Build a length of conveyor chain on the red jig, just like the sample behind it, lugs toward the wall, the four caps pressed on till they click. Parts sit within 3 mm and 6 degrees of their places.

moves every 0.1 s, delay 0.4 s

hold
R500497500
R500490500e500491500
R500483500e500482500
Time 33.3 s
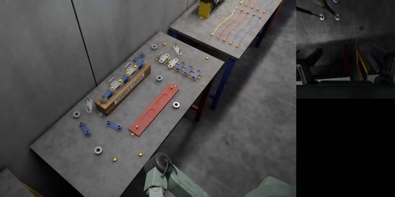C555 R517778247500600500430500429120e515742334

R500480500e500478500
R500484500e500483500
R500490500e500490500
hold
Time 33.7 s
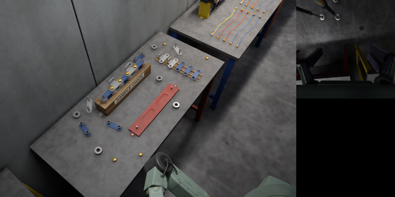C555 R517773247500600500430500429120e515738334

hold
R500500500
B502498499
B508494498
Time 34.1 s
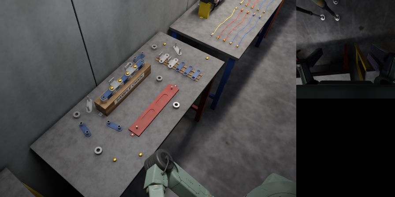C555 R517769247500600500430500429120e515734334

B515489497
B522484496
B527480494
B533475492
B539471491
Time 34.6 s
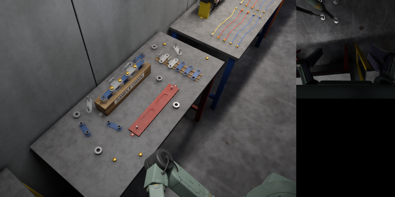C555 R517769250500600500430500429120e515734338

B544467490
B548464489
B551461489
B553459488
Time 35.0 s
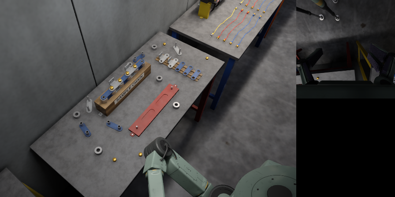C555 R515769267500600500428500430120e515734357

B556457487
B559455486
B559456487
B559456487
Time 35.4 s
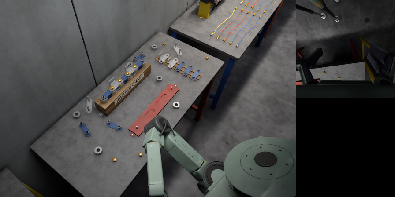C555 R512769295500600500426500433120e514734386

B557457487
B556457487
B554459488
B551461488
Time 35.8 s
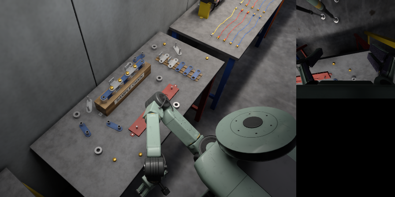C555 R509769330500600500424500436120e516734421

B548464489
B543467490
B539471491
B533475493
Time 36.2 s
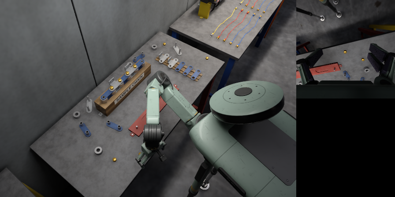C555 R508769363500600500421500438120e518734453

B528479494
B522484495
B515489496
B507494498
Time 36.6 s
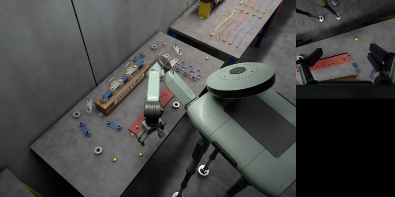C555 R509769388500600499419500441120e520734476

hold
hold
hold
hold
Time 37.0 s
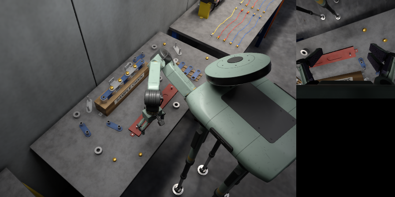C555 R509769400500600499419500442120e522734486

hold
hold
R495493503500503500485
R488488507500507500500
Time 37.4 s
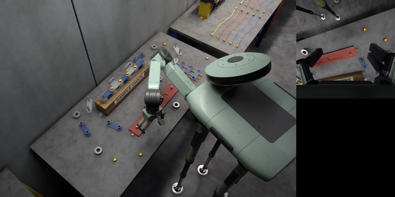C555 R509769400500600500419500442120e522734486

R475488515500514500500
R462493522500522500500
R454498527500527500500
R453502528500527500500
R452504529500528501500
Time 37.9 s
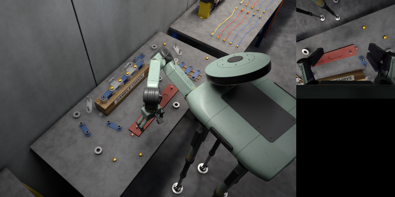C555 R506766402500600500415500447109e524732487

R453505528501528501500
R452506528501528501500
R452506527501527501500
R453505527500527501500
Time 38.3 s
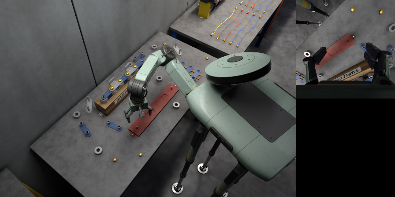C555 R487765413501600499402501482105e527732489

R451506528500528501500
R453507527501527501500
R453509527501527501500
R453511527501528501500
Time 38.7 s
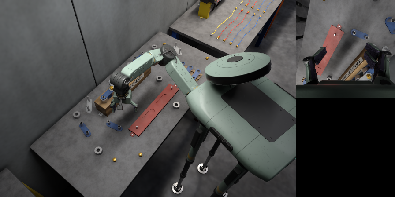C555 R467768425501600500403501522105e526731488

R452514528500529501500
R453517527501528501500
R454519526501528501500
R455522525501528502500
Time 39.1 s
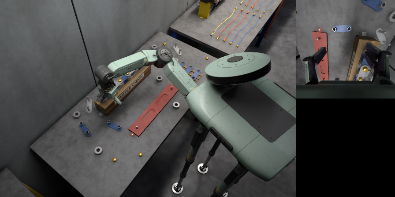C555 R448770436501600500419501558105e520732482

R456526524501528502500
R460529522501527501500
R463532520501526501500
R475529513501517501500
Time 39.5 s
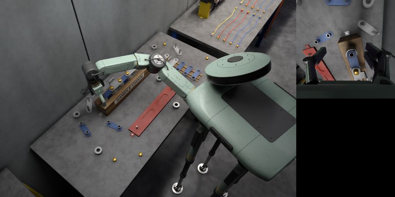C555 R428777447501600499449501586105e510738474

R486523507501508501500
R494513502501503501500
R497504500
hold
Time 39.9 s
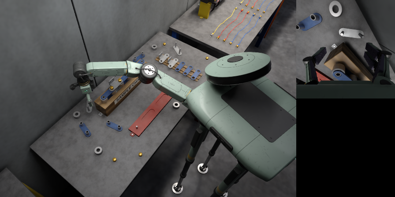C555 R413789457501600499483501599105e500747462

hold
hold
hold
R499503501
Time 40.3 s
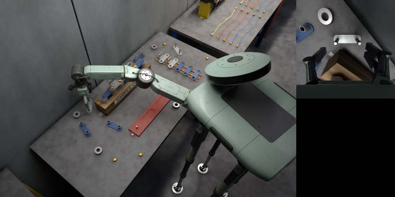C555 R411794458501600500488500599105e499749461

R497507502
R494512503
R493515502
R496521502
R498524501
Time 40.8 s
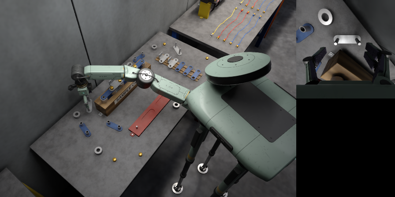C555 R410795458500600500488500599105e499750461

R500522501
R500515500
R500507500
hold
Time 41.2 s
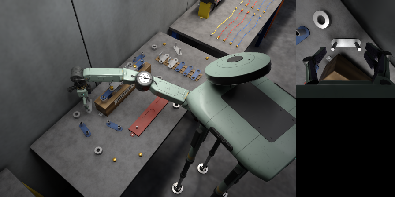C555 R408802459500600500488500599105e497754461

hold
R500500500500500500460
R500501500500500500460
R500501500500500500460
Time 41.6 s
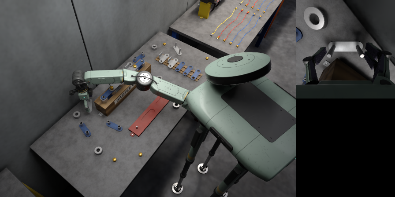C555 R408807459500600500488500599105e498756462

R500501500500500500460
R500500500500500500460
R500500500500500500460
R500500500500500500490
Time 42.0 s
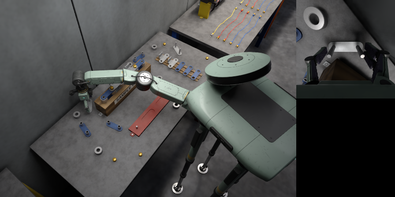C555 R408807459500600500488500599094e498756463

R500500500500500500490
R500500500500500500490
hold
hold
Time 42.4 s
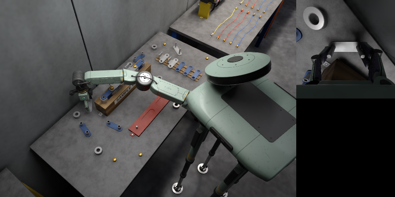C555 R408807459500600500488500599085e498756463

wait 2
R500490500
R500479499
R501462495
R503452489
R506452477
R509460464
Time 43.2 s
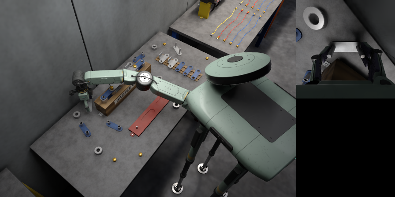C555 R408805459500600500488500599084e497754461

R511475453
R513488448
R515499447
R517503447
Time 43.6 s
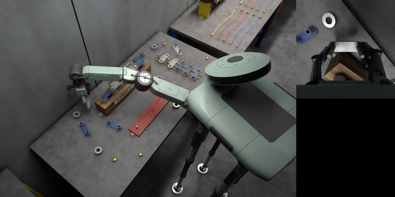C555 R410787452500600500488500599084e498746455

R524506449499501500500
R531506456499504500500
R542506468499508500500
R550506481500512499500e519492533
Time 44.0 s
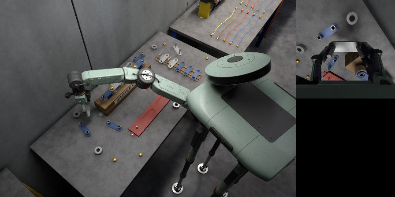C555 R415783431500600500488500599084e500742456

R554506497499514499500e523497541
R554506509499515499500e524504544
R554505517499515499500e527508546
R553504520500515499500e530504541
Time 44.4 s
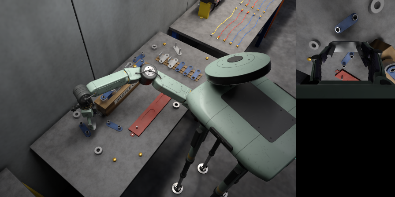C555 R430786414499600501496499600084e505738466

R553504522500515499500e536498538
R553504523500515499500e538497535
R553504522499515499500e535509535
R553505522499515499500e536512534
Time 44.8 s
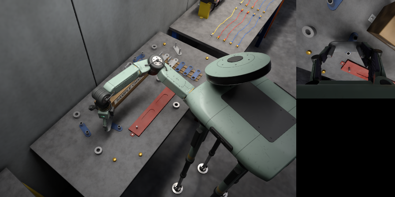C555 R452788418499600500517500599084e517739484

R552505522500514499500e540507530
R552506522500515498500
R552509521500515498500
R547511519500513499500
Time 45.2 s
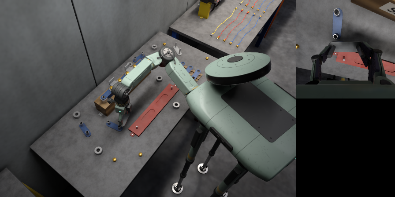C555 R474790426499600500537501593084e532741499

R534514514500508499500
R521515509499504499500
R509510504
hold
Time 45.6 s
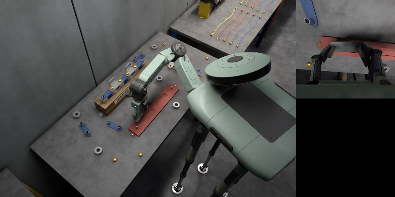C555 R496794435499600500556500583084e551741509

hold
hold
R499505501
R498511501
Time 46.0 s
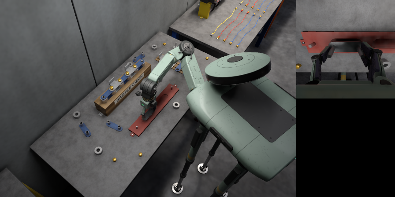C555 R504799438500600500560500580084e557744511

R498512501
R499509500
R500506500
R500505500
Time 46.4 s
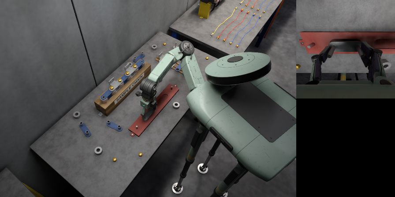C555 R503801439500600500560500580084e557745512

hold
hold
hold
hold
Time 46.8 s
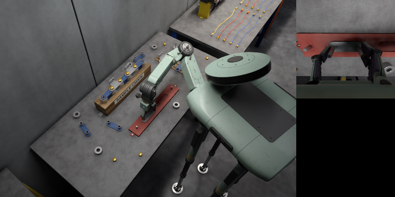C555 R503805439500600500560500580084e556746512

R500500500500500500514
hold
hold
hold
R500498500
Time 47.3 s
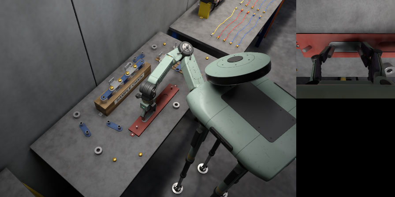C555 R503805439500600500560500580086e556746512

R500490500e500499500
R501481502e502496499
R503471510500498500500e512494501
R507467520500496500506e522497504
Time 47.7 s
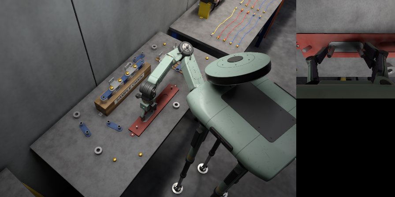C555 R503805439500600500560500580099e556746512

R513475534500493500500e534508509
R518486546500491500500e545517512
R520495553500490499500e557511509
R520498553501490499500e560501502
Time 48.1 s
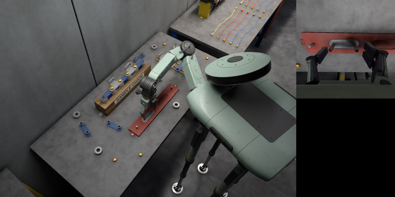C555 R505794443500600500558500582100e561744513

R520500553501489500500e558499496
R520500554501489500500e557496492
R520500554500490499500e552493488
R520500552501490499500e544496488
